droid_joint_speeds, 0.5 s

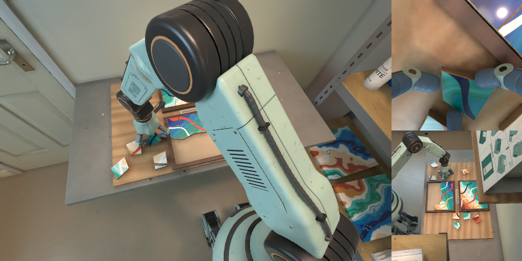R joints -33 38 100 -8 35 -152, 411 284 23, 0 -1 -100, -98 -21 0, 44, tips 0 -28 134, 28 13 135, -28 13 135. Torso joints 273. Base. Camera 37 195 685, 47 -11 -87, -23 -97 0

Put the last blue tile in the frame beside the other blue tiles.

[0.00, -0.03, 0.01, 0.00, 0.02, 0.01, 0.80, 0.000, 0.000, 0.000, 0.000, 0.000, 0.000, 0.000, 0.000, 0.000, 0.000, 0.000, 0.000, 0.000]
